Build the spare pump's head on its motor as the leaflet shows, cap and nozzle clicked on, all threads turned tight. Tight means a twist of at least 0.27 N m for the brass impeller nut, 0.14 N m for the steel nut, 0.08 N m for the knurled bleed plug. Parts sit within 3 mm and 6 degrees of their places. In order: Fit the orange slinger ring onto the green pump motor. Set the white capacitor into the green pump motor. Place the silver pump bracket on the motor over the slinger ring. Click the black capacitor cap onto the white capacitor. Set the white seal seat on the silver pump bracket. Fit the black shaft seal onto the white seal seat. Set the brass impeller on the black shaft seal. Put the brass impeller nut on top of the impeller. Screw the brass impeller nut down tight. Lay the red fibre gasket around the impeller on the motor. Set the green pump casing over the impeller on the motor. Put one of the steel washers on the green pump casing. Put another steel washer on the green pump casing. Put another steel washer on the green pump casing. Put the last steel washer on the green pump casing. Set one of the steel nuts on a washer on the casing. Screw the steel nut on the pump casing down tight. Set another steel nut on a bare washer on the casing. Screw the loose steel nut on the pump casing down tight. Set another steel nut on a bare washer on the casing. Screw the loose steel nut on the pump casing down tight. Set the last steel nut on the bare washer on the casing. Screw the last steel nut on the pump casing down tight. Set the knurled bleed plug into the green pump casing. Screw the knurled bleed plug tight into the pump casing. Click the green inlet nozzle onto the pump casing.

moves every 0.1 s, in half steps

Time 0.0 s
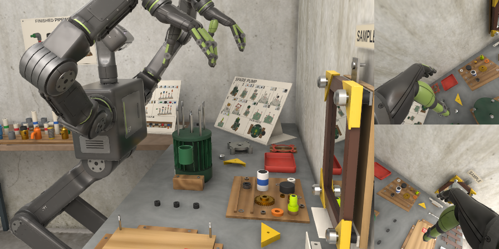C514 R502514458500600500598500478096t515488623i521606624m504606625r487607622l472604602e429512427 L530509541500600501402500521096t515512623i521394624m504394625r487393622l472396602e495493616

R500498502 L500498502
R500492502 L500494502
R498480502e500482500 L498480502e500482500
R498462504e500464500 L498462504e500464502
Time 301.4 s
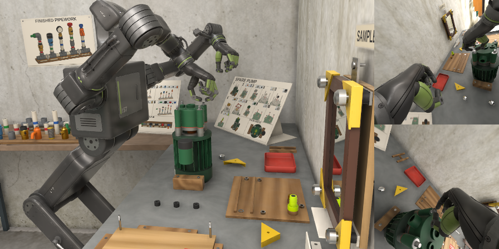C514 R513555534496597478599501487002t517533607i518558608m506544567r490541560l479540555e471492474 L536536595491597477443514581008t518470606i518436608m506457574r490460566l478461560e488533676

hold
hold
R496498498506500498500
R496500496514500497500
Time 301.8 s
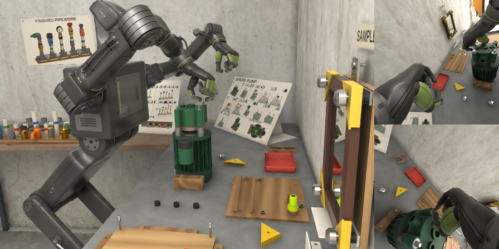C514 R513555534497598479599500488002t517533607i518558608m506544567r490541560l479540555e471492473 L536536595491597477443514581008t518470606i518436608m506457574r490460566l478461560e488533676

R498500496518500499500
R498500496518500499500
R498500496518500497500
R498500496518500497500
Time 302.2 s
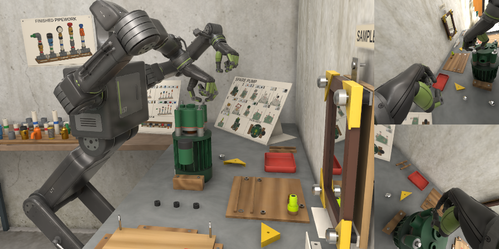C514 R513555534499600494599500487002t517533607i518558608m506544567r490541560l479540555e470495467 L536536595491597477443514581008t518470606i518436608m506457574r490460566l478461560e488533676

R498500498516500497500
R498502498512500499500
R498502498
hold
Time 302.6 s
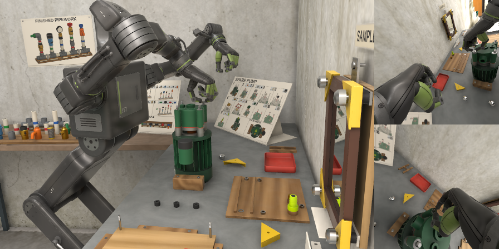C514 R513556534499600501599501488002t517533607i518558608m506544567r490541560l479540555e469498462 L536536595491597477443514581008t518470606i518436608m506457574r490460566l478461560e488533676

hold
hold
R498500498
R498502498
R498506500498500500500
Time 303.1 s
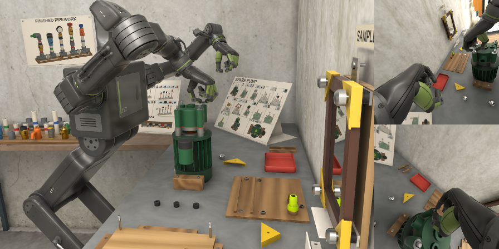C514 R513557534499600501599501488002t517533607i518558608m506544567r490541560l479540555e469498462 L536536595491597477443514581008t518470606i518436608m506457574r490460566l478461560e488533676

R498506500
R498504498498500500500
R498504498
hold
